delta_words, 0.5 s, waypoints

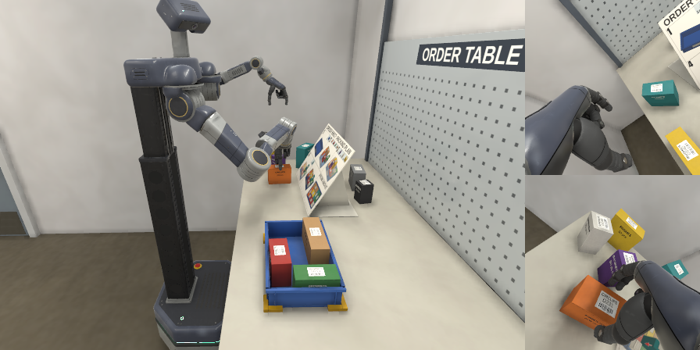R 70 487 1250, -1 100 0, -7 0 100, 66, tips 15 6 124, 24 87 125, 6 87 125, -10 40 66, -21 39 59. L 81 249 1569, 0 100 0, -100 0 5, 51, tips 15 -1 124, 15 -92 126, 6 -44 74, -10 -40 66, -21 -40 59. Base. Camera 1421, -1 40 92, 100 2 0

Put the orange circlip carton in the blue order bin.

R down 18 near 1 tipaway 0 close 1t500500500i500501500m500500500r500500501l499500500 L right 0 tipaway 0 close 1t500500500i500500500m500500499r500500499l500500500 B500500500
